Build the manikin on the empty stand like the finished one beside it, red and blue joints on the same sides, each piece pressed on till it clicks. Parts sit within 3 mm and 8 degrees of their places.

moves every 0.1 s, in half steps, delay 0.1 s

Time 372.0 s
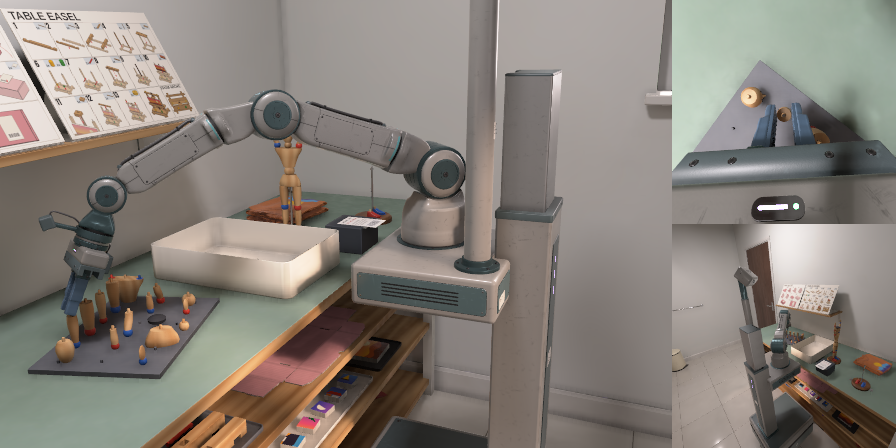C516 R366615535464590476444500583018e464531578

R501500502
R501500502500500500482
hold
hold
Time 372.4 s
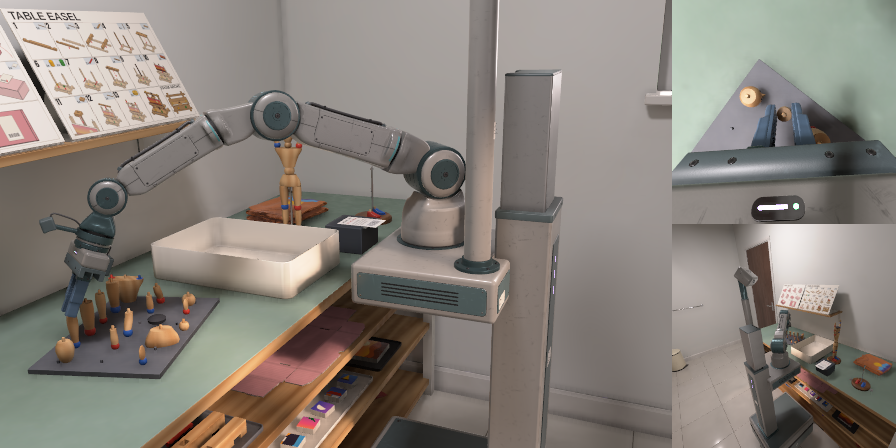C516 R366616535464590476444500583018e464531578

hold
hold
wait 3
R500494500
R502484499
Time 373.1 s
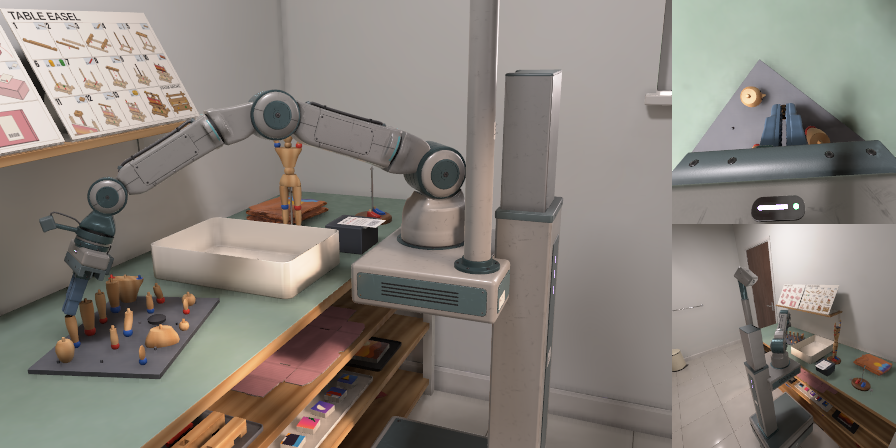C516 R366615535464590476444500583005e464531578

R512466501
R526452508
R546438522
R566434540
